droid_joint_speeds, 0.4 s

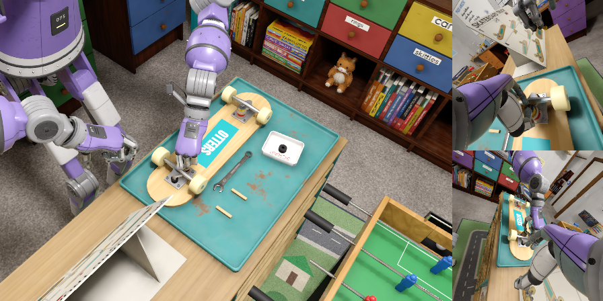R joints 98 72 -109 134 56 -35 12, 333 -148 176, 0 -1 -100, 50 87 -1, 74, tips 14 2 124, 24 91 126, 7 92 125, -10 40 66. L joints 63 37 -74 100 52 -45 -4, 424 21 66, 1 1 -100, -44 90 0, 2, tips 18 -34 106, 18 -58 108, 7 -44 67, -10 -40 59. Torso joints 468. Base. Camera 827 -478 967, -30 53 -79, 80 59 9

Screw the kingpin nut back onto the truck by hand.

[0.00, 0.00, 0.00, 0.00, 0.00, 0.00, 0.00, 0.22, 0.000, 0.000, 0.000, 0.000, 0.000, 0.000, 0.000, 0.000, 0.000, 0.000, 0.000, 0.000, 0.38, -0.37, -0.15, -0.83, 1.57, -0.69, -2.61, 1.00, 0.000, 0.000, 0.000, 0.000, 0.000, 0.000, 0.000, -0.003, -0.006, 0.000, -0.003, -0.005, 0.000, 0.000, 0.000, 0.000]
